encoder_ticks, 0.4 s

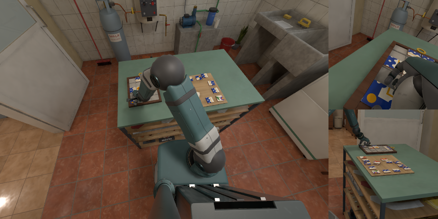R joints -39 41 112 -16 35, 494 399 20, -8 38 -92, 98 21 0, 32, tips 17 16 107, 16 81 112, 6 45 62. Torso joints 608. Base. Camera 7 172 722, 50 -1 -87, -2 -100 0
1599,2510,3325,1869,2447,32,17,16,107,16,81,112,6,45,62,608,0,0,2048

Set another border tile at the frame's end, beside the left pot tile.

1660,2471,3366,1852,2474,33,16,14,109,16,80,110,6,45,69,608,0,0,2048
